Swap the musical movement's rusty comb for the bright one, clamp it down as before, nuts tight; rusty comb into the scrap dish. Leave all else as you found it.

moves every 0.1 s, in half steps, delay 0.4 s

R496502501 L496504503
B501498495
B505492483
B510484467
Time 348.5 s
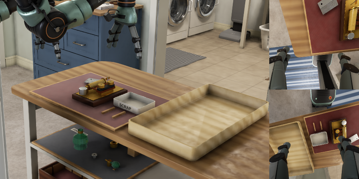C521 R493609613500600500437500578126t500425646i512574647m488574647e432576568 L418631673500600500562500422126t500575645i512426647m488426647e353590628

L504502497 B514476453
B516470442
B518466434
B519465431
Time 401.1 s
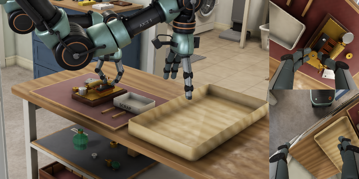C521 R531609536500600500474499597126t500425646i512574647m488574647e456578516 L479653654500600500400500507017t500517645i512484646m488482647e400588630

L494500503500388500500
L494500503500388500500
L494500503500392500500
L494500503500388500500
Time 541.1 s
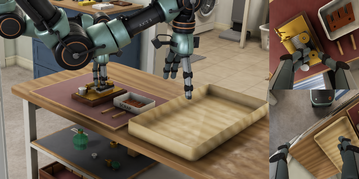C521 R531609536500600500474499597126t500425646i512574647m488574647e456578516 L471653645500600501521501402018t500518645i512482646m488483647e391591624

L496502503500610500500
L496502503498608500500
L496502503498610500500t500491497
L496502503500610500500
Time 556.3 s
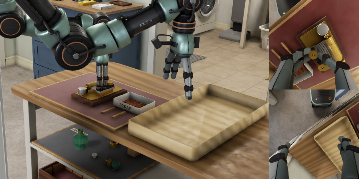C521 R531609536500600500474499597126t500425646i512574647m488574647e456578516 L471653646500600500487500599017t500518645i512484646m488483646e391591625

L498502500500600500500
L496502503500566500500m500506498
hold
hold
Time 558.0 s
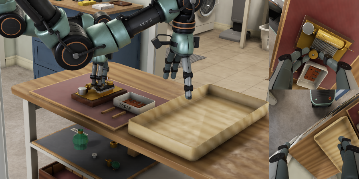C521 R531609536500600500474499597126t500425646i512574647m488574647e456578516 L471653646499600500525500597025t500522645i512479647m488480646e391591625

L496500501500496500500
hold
L496502503
Lt500497500i500505499m500504500
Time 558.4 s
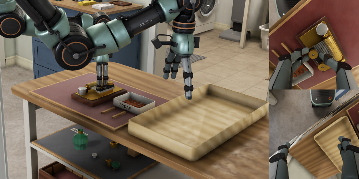C521 R531609536500600500474499597126t500425646i512574647m488574647e456578516 L471653646500600500479500598026t500522645i512479647m488480646e391591625

L496504503t500496500
L498504500500502500500i500505500m500505500
Lt500496500i500504500m500505500
L496502503t500501500i500499500m500505500
Lt500499500i500501500m500501500
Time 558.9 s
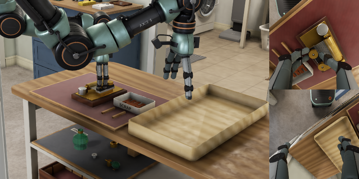C521 R531609536500600500474499597126t500425646i512574647m488574647e456578516 L471653646500600500478500598024t500521645i512480647m488480646e391591625

L496504503500508500500t500495499i500504499m500503499
L496504503500536500500t500491497i500507498m500505498
L496502503500568498500t500493497i500505498m500504498
L498502502500582498500t500493497i500506498m500505498
L498502502500584500500t500493497
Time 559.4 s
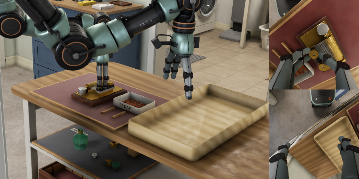C521 R531609536500600500474499597126t500425646i512574647m488574647e456578516 L471653645499600500480500598020t500520646i512482647m488484647e391591624

L496502503500586500500t500493498i500508498
L494502503500588500500t500492497i500510497
L494502503500584500500t500491497i500512496m500503499
L494502503500580500500
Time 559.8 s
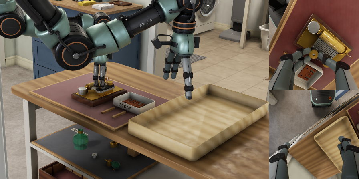C521 R531609536500600500474499597126t500425646i512574647m488574647e456578516 L471653645500600500529500596017t500518645i512482647m488485646e392591624

L495502505500550500500
hold
Lt500491497i500514495
hold
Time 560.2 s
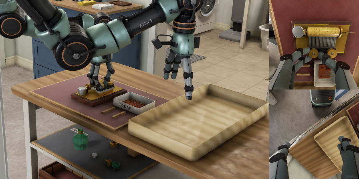C521 R531609536500600501474499597126t500425646i512574647m488574647e456578516 L472653645500600500576500565016t500517645i512481647m488487645e392591624

L494502509502500500500t500493498i500511497m500500501
Lt500498499i500504499m500500501
Lt500501500i500499500m500499500
Lt500502500i500498500m500498500
Lt500503500i500497500m500496500
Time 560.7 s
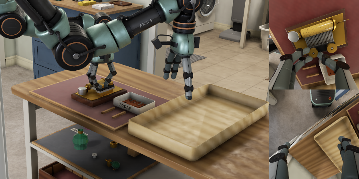C521 R531609536500600500474499597126t500425646i512574647m488574647e456578516 L472653644500600500588500547015t500517645i512481647m488489645e392591624

Lt500503500m500496500
L493502507t500502500i500498500m500497500
Lm500499499
hold
L496502503500500500500m500500499
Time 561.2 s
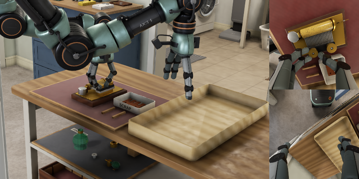C521 R531609536500600500474499597126t500425646i512574647m488574647e456578516 L472653645500600500588500547022t500520645i512478647m488485646e392591624

hold
hold
L496482503t500503500i500497499m500494500
L495464505500498500500t500513500i500489499m500483500
L490450512500490500500t500521501i500481500m500474501
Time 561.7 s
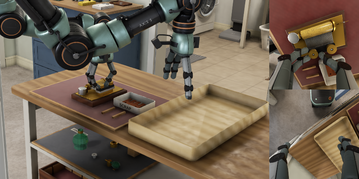C521 R531609536500600500474499597126t500425646i512574647m488574647e456578516 L471653645500600500588500547025t500521645i512476648m488483645e392591624

L482446522500480500500t500519500m500479501
L470450536500466500500t500512500i500489500
L461458552498452500500
L457468559498446500500
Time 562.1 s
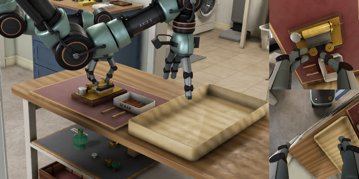C521 R531609536500600500474499597126t500425646i512574647m488574647e456578516 L471646646500600501587500549046t500532645i512468647m488469646e391591626

L457474559500446500500
L464478548500454498500
L474486532500470498500
L483494520500484500500
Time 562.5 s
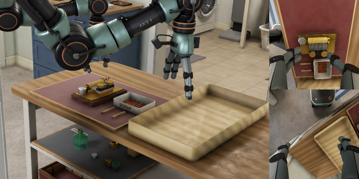C521 R531609536500600500474499597126t500425646i512574647m488574647e456578516 L465637654499600500571500571069t500543645i512457647m488457646e386588635

hold
hold
hold
hold
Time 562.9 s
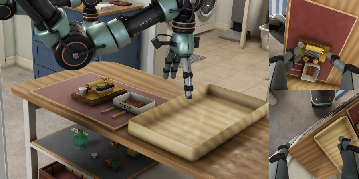C521 R531609536500600500474500597126t500425646i512574647m488574647e456578516 L459633662500600500547500588070t500543645i512457647m488457646e378581648

hold
hold
hold
hold
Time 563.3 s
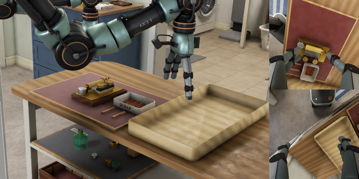C521 R531609536500600500474499597126t500425646i512574647m488574647e456578516 L459633662499600500546500589070t500543645i512457647m488457646e378581649

hold
hold
hold
hold
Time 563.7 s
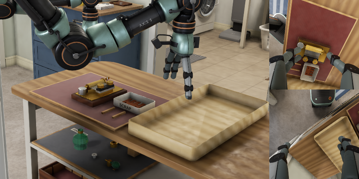C521 R531609536500600500474499597126t500425646i512574647m488574647e456578516 L459633662499600500547500588070t500543645i512457647m488457646e378581649

hold
hold
hold
hold
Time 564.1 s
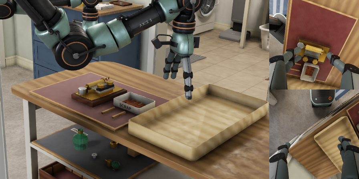C521 R531609536500600500474499597126t500425646i512574647m488574647e456578516 L459633662499600500547500588070t500543645i512457647m488457646e378581649

done
